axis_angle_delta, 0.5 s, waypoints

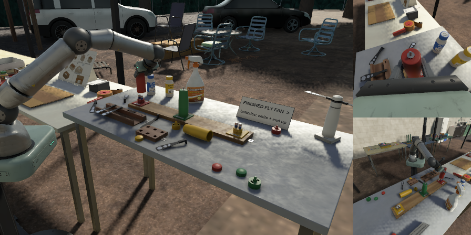R 500 476 188, -44 65 -62, 82 57 1, 43. Base. Camera 684 -920 566, 1 91 -41, 100 -1 0

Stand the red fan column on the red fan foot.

position: -0.5 1.3 -1.2; rotation: 0.89 0.28 -0.35 0.6; gripper: 3.3
base: 0.0 0.0 0.0
